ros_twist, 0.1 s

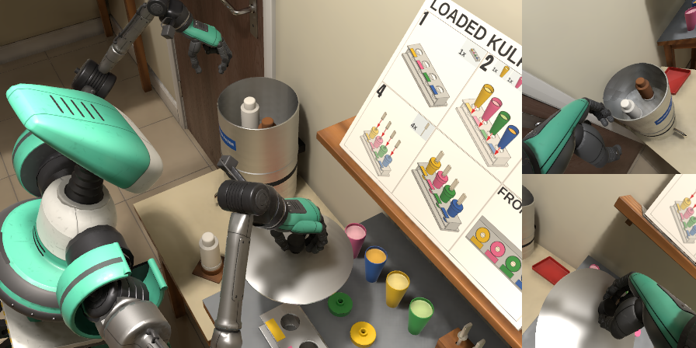R 456 -315 1024, 0 1 -100, 100 0 0, 25, tips 15 26 124, 22 66 125, 4 67 126, -12 61 122, -28 63 109. L 558 301 980, -1 0 -100, -93 38 1, 42, tips 15 -18 124, 24 -75 125, 7 -75 125, -10 -40 66, -22 -39 60. Base. Camera 113 -866 1887, 31 61 -73, 88 -47 -2

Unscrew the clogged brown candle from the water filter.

right_twist: {linear: {x: 0.000, y: -0.242, z: 0.002}, angular: {x: -0.01, y: -0.08, z: -0.19}}
right_gripper: {position: 0.010}
right_thumb: {thumb_x: 0.000, thumb_y: 0.000, thumb_z: 0.000}
right_index: {index_x: 0.000, index_y: 0.000, index_z: 0.000}
right_middle: {middle_x: 0.000, middle_y: 0.000, middle_z: 0.000}
right_ring: {ring_x: 0.000, ring_y: 0.000, ring_z: 0.000}
right_little: {little_x: 0.000, little_y: 0.000, little_z: 0.000}
left_twist: {linear: {x: 0.000, y: 0.000, z: 0.000}, angular: {x: 0.00, y: 0.00, z: 0.00}}
left_gripper: {position: 0.042}
left_thumb: {thumb_x: 0.000, thumb_y: 0.000, thumb_z: 0.000}
left_index: {index_x: 0.000, index_y: 0.000, index_z: 0.000}
left_middle: {middle_x: 0.000, middle_y: 0.000, middle_z: 0.000}
left_ring: {ring_x: 0.000, ring_y: 0.000, ring_z: 0.000}
left_little: {little_x: 0.000, little_y: 0.000, little_z: 0.000}
cmd_vel: {linear: {x: 0.000, y: 0.000}, angular: {z: 0.00}}
